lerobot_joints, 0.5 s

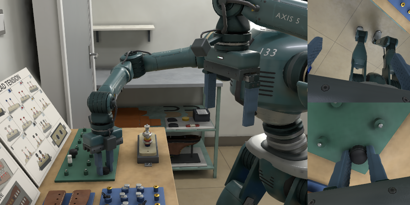R joints 80 37 -93 89 -98 80 -54, 500 -174 22, 0 1 -100, -96 -29 0, 25. L joints 120 54 -90 116 117 -104 66, 359 211 300, 0 0 -100, 0 -100 0, 110. Torso joints 413. Base. Camera 772 729 518, -42 -86 -30, -90 44 -1
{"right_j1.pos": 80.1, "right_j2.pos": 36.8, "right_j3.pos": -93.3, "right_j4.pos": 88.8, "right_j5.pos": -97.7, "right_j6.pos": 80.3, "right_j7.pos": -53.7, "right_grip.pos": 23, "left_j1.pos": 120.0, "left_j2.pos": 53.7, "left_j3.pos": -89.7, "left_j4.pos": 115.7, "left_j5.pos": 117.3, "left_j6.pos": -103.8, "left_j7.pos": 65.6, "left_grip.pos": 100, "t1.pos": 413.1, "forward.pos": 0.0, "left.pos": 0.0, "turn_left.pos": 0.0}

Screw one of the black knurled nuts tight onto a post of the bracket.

{"right_j1.pos": 85.1, "right_j2.pos": 44.2, "right_j3.pos": -91.4, "right_j4.pos": 101.1, "right_j5.pos": -94.3, "right_j6.pos": 85.5, "right_j7.pos": -76.2, "right_grip.pos": 16, "left_j1.pos": 120.0, "left_j2.pos": 53.7, "left_j3.pos": -89.7, "left_j4.pos": 115.7, "left_j5.pos": 117.3, "left_j6.pos": -103.8, "left_j7.pos": 65.6, "left_grip.pos": 100, "t1.pos": 413.0, "forward.pos": -0.1, "left.pos": -0.2, "turn_left.pos": 0.0}
